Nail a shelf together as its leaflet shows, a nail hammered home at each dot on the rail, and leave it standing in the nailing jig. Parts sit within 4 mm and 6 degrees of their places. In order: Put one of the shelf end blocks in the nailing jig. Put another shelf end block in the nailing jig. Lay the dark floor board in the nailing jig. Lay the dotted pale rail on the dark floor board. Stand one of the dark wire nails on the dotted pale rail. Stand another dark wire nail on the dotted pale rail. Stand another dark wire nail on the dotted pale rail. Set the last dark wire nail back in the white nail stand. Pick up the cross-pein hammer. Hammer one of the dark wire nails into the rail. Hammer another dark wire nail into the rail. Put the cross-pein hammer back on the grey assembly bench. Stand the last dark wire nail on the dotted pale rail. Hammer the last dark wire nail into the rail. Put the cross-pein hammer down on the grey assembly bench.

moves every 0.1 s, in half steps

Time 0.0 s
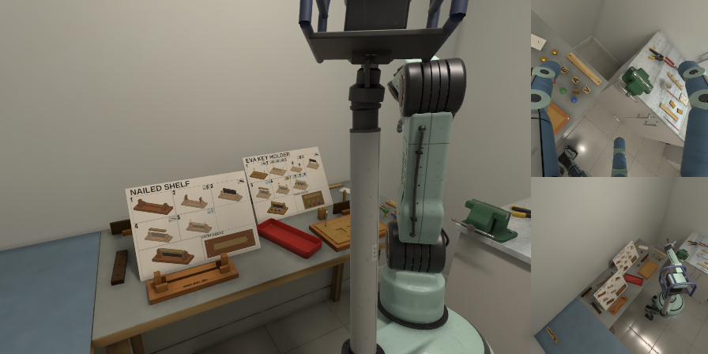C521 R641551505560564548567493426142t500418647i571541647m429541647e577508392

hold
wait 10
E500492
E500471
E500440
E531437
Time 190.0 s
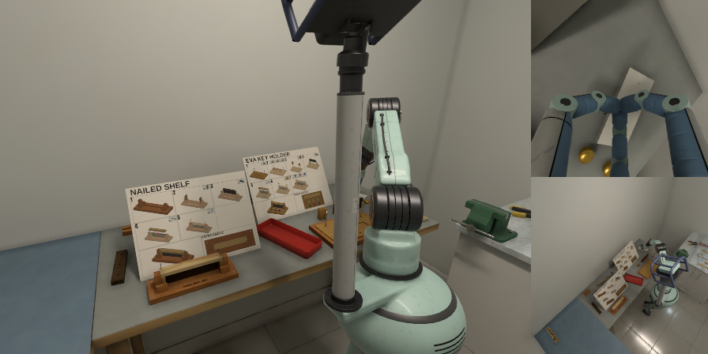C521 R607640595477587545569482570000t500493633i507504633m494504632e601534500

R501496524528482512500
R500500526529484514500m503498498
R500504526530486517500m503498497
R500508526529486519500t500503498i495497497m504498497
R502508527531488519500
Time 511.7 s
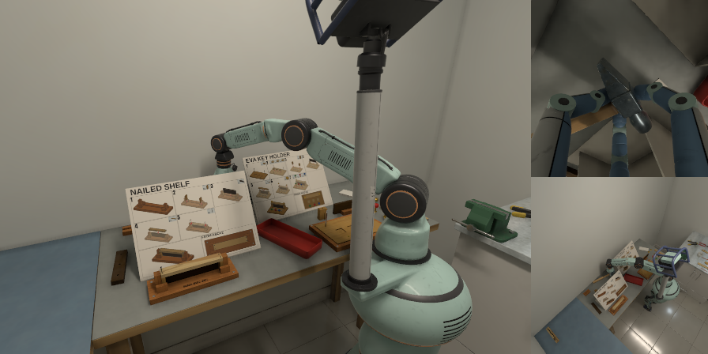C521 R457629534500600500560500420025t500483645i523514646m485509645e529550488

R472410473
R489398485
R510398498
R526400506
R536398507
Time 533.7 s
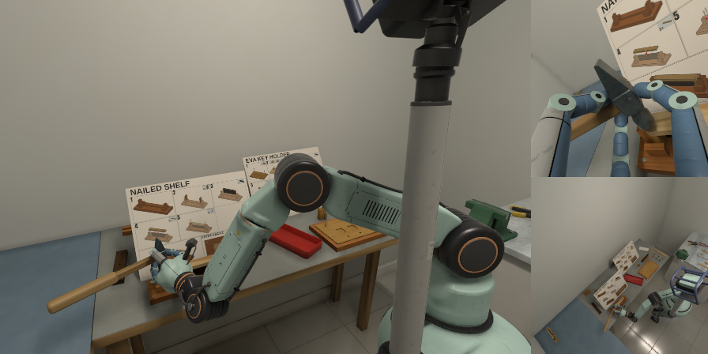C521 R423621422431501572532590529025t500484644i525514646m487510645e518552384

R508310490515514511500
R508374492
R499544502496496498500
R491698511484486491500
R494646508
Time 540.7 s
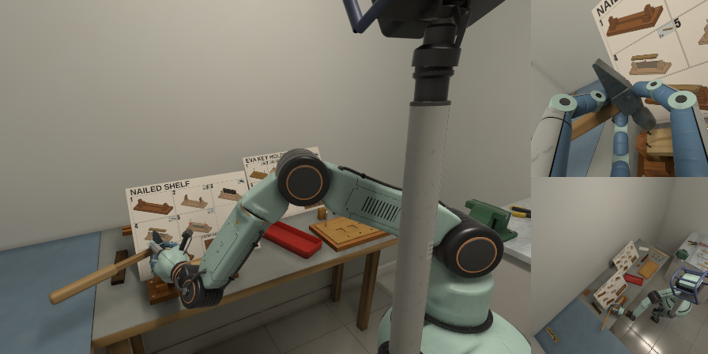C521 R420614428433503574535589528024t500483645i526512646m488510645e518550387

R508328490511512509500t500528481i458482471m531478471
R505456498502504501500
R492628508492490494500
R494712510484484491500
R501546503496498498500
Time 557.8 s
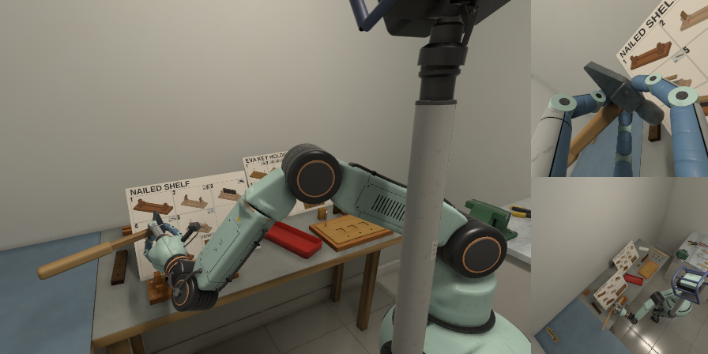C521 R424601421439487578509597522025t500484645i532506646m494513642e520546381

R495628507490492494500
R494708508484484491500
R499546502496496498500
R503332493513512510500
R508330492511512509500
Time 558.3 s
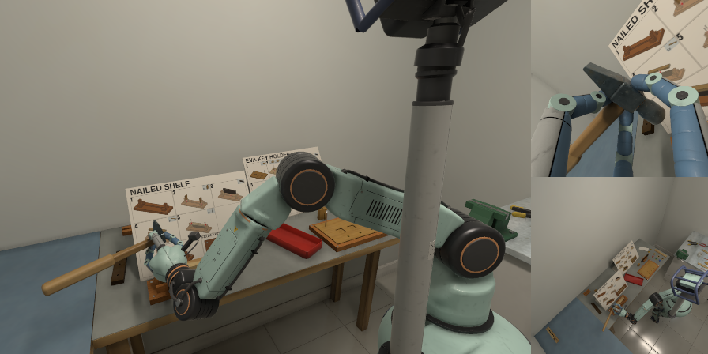C521 R423604421439487578508597522026t500484644i532505646m495513642e518550381

R505456498502504501500t500526484m524475475
R495626507490490494500
R494710510485484489500
R499544502498498499500
R507342499511512509500
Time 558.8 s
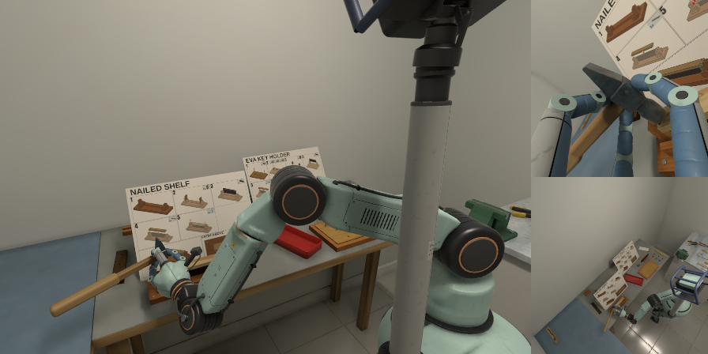C521 R422617422436492577510598519026t500484644i532505646m495513642e515558382

R520376530503504503500
R528516562490492494500
R515558552490492494500
R503524519
hold
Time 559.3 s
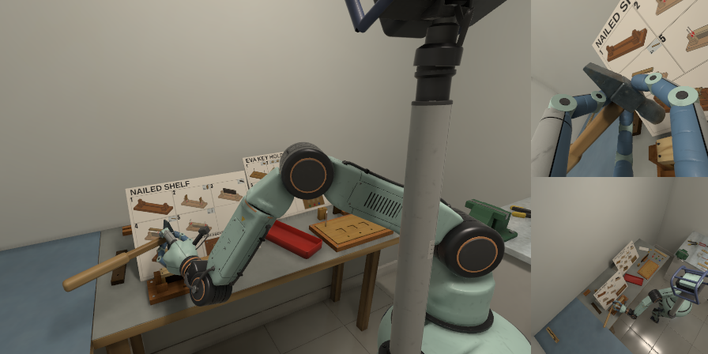C521 R426614431434496575512598516026t500484644i532505646m495513642e520547388

hold
hold
R499500502
hold
R502498501
hold
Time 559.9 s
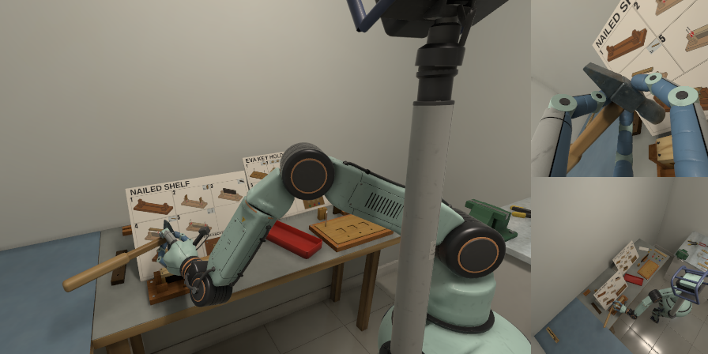C521 R427614430434496575512598516026t500484644i532505646m495513642e520547388

hold
hold
R476448484504508510500
R457406469509514521500
R468428473506510516500
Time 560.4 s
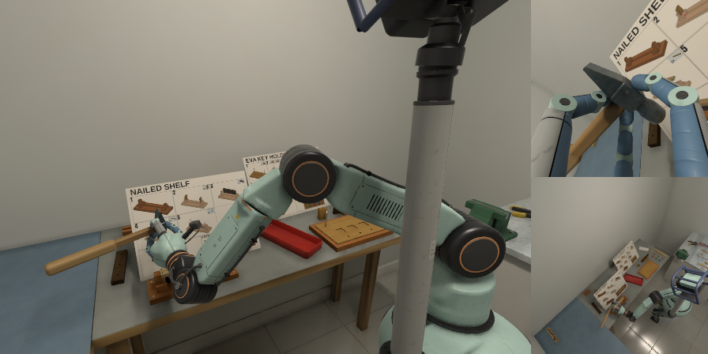C521 R421602427440487579504598519026t500484644i532505646m495513642e519547385

R490498492500502504500
R497626507489490495500
R498708510482482490500m524474473
R499544502497496497500
R503332493514512508500
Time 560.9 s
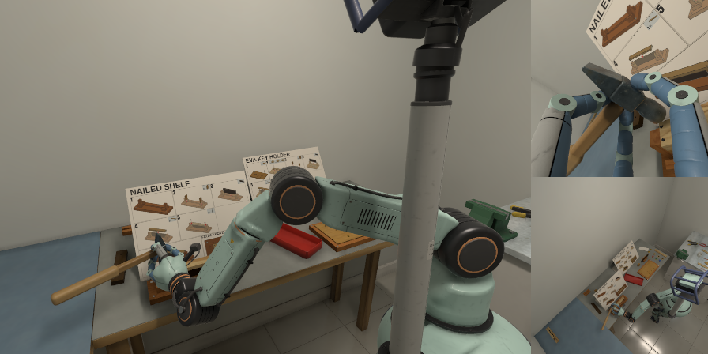C521 R420617427437491577506599516026t500484645i533504646m496513642e515559385

R506326490513512510500t500527483m523476475
R505452498501504503500
R495628507490492494500
R494710510485484489500
R499546502497496497500
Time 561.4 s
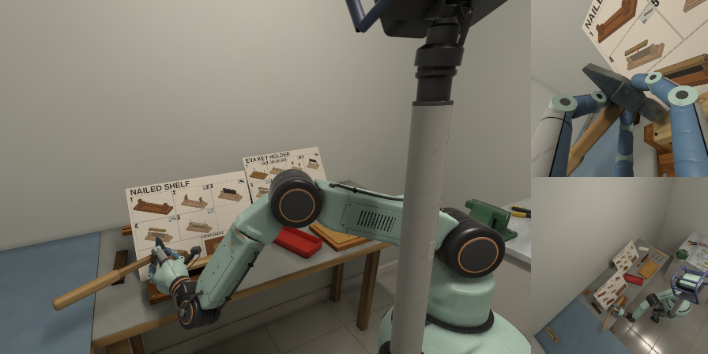C521 R420627428435494576507599514026t500483645i533503646m496512642e514561385

R505328493513512510500
R506328490511512509500
R503454497
R495628507490490494500
R494710510482484490500
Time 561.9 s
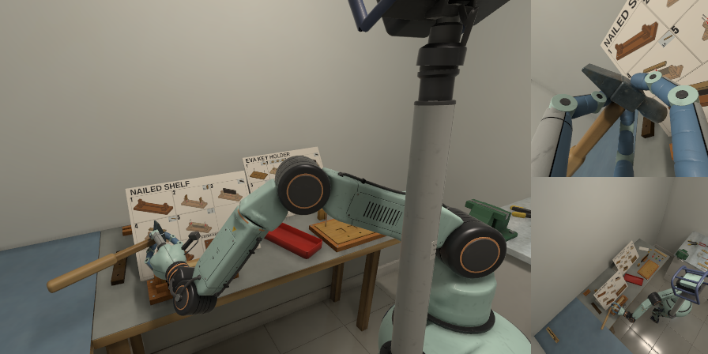C521 R420620427436493577507599514026t500485644i534504646m497514642e517553385

R499544502496496498500
R510340498511510509500
R536374513505506504500
R556514537492494494500
R538560533492490494500
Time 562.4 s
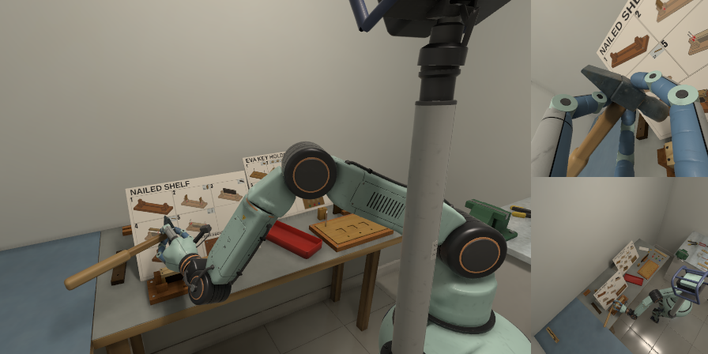C521 R428613432435494576507599514026t500486644i534503646m498515641e520547388

R512524514496496498500
hold
hold
hold
Rt500524484i450488470m520473476
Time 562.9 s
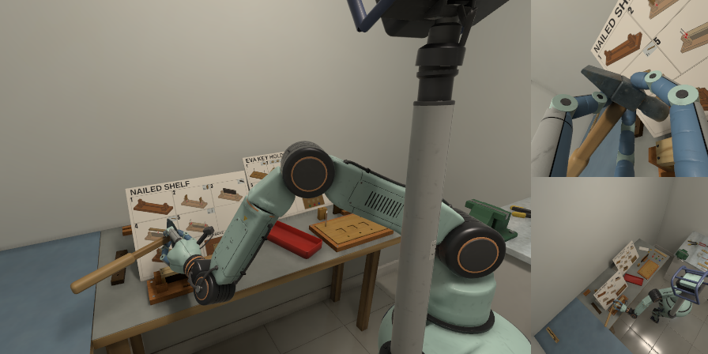C521 R428614432434495575507599513026t500486644i534503646m498515641e520547389

R501498498
hold
hold
hold
R514492508499516502500
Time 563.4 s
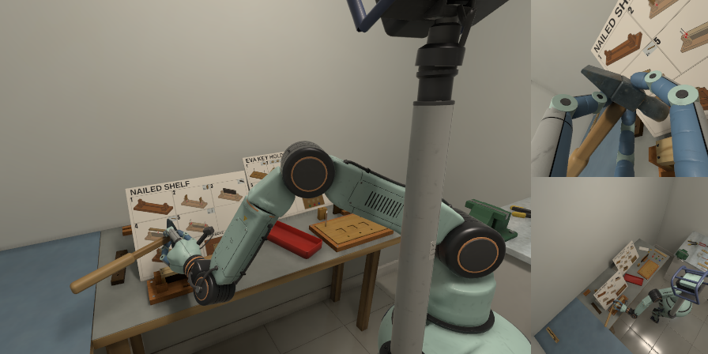C521 R429614432436495576507599513026t500485644i534503646m498515641e520547389

R529484519498534506500
R539480525497546507500
R545478527497556507500
R548476531499560508500
R548478531500558506500
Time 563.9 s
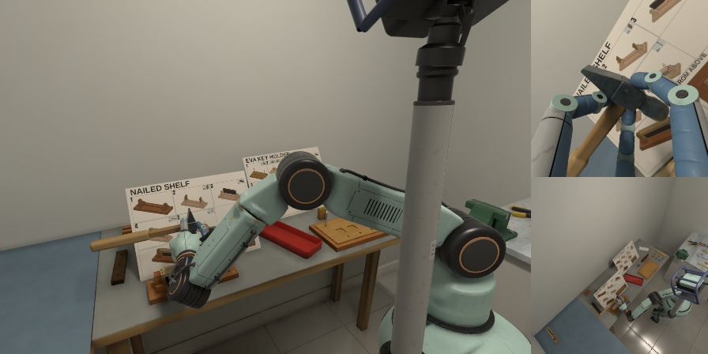C521 R441609440478493597505600508026t500485644i534503646m498515641e518551385

R539480525500548506500t500524485i450489470m520472475
R531484519500536504500
R517492511501520503500
hold
hold
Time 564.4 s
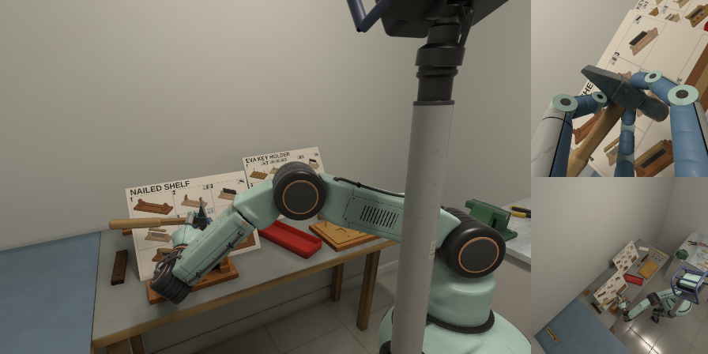C521 R447606444501493600504600507026t500485644i534503646m498515641e516557386

hold
hold
R554478496509506499500
R597462491516512498500
R575470492513510499500
R529510499504504502500
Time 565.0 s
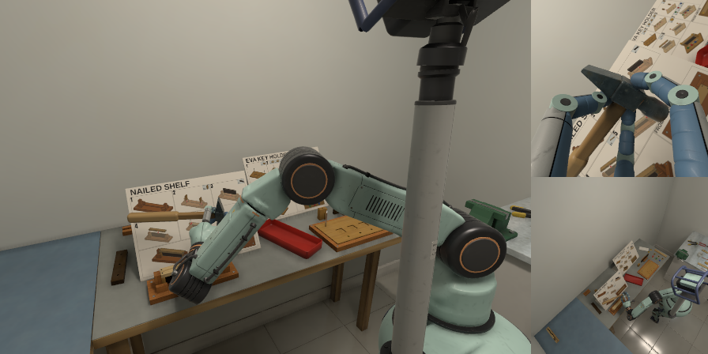C521 R462601443506485599506599515026t500485644i534503646m498515641e519549386

R502632505490492502500
R501710507481486503500
R502542501496498500500
R499328493513512499500i449490469m521472474
R500328494513512499500t500527482i451489471m520476476
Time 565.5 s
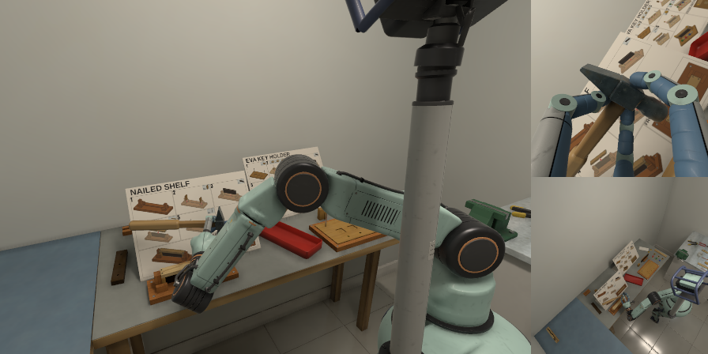C521 R461604443505486599505599514026t500484645i534502646m497513641e517553386

R503458499503504499500
R498626504491492501500
R501710507483484504500
R502546501497496501500t500525484m521474476
R491334496512510498500
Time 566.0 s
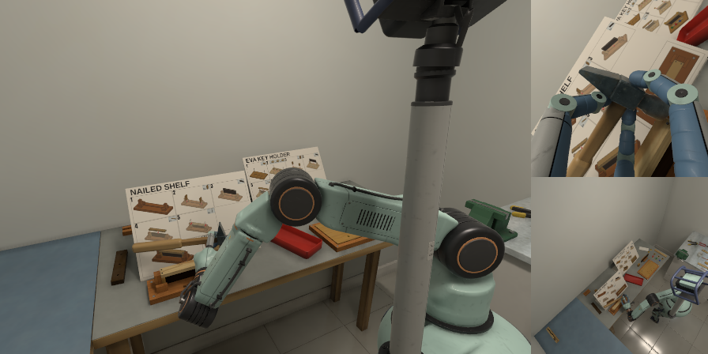C521 R461616443502489599505599511027t500485644i535501646m499514640e515560386

R454354502504504502500t500526484m519474478
R420474510490494502500
R432522508491492501500
hold
hold
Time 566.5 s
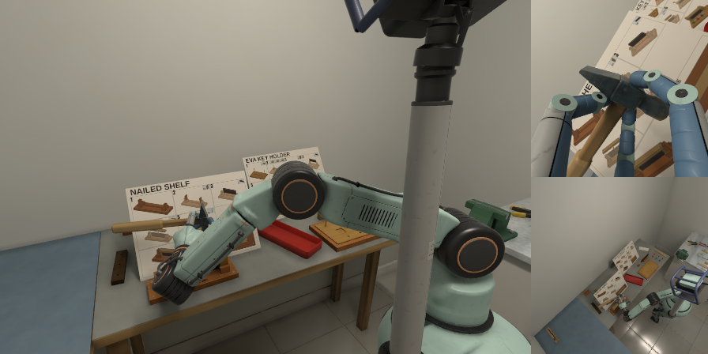C521 R449607445501492600504600508027t500485644i535501646m499514641e516557386

hold
hold
hold
R498500499
hold
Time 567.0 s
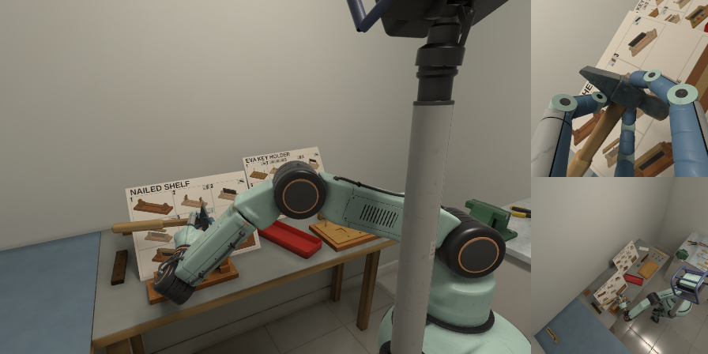C521 R449607445500492600504600508027t500485644i535501646m499514641e516557386

R500500500
Rt500525484i450490470m519473476
hold
hold
R503478497497500501500
R504454500491498501500
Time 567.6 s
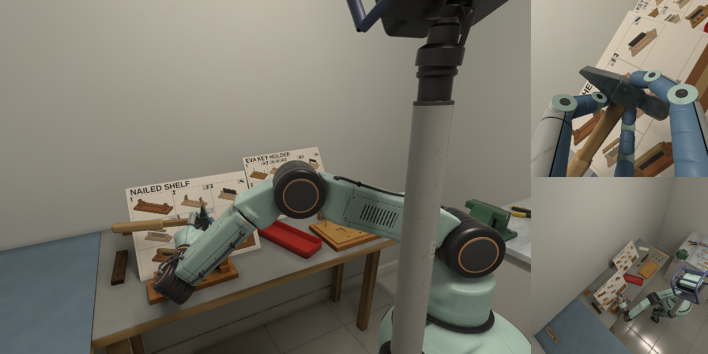C521 R449606444500493600504600507027t500485644i535502646m499514641e516555386

R503432525470496498500
R501420555451492497500
R506420568441490495500
R515428569436490493500t500524485i449490470
R524434562434490492500
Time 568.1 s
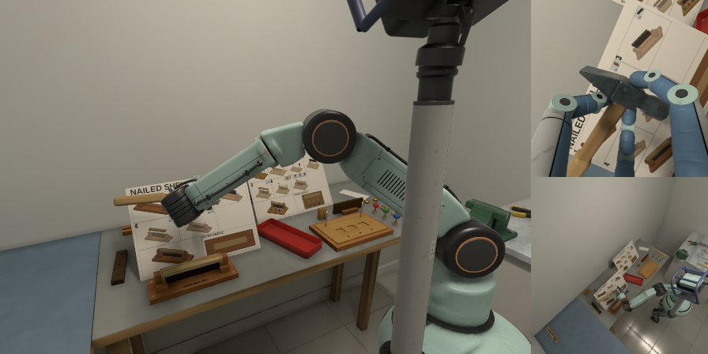C521 R450588458494536593509593465027t500485644i535502646m499514641e532528395

R533440555436490493500
R544446551437490491500
R554454547437490489500
R565462540438490487500
R576468536436490486500
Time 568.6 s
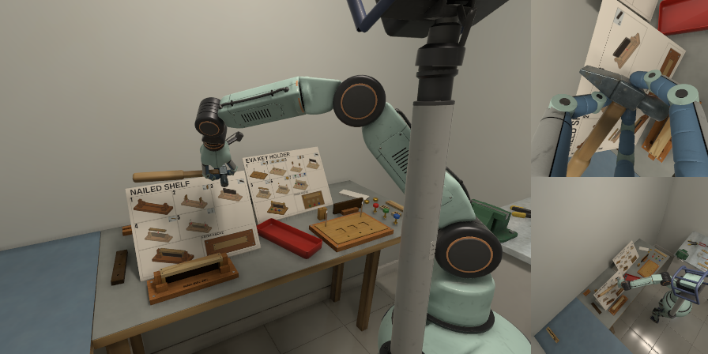C521 R464576470493583556521556420027t500485644i534502646m499514641e550514408

R588478528437490485500
R593486522440488483500
R583490515448490485500
R566496508462494488500
R538500503479496493500
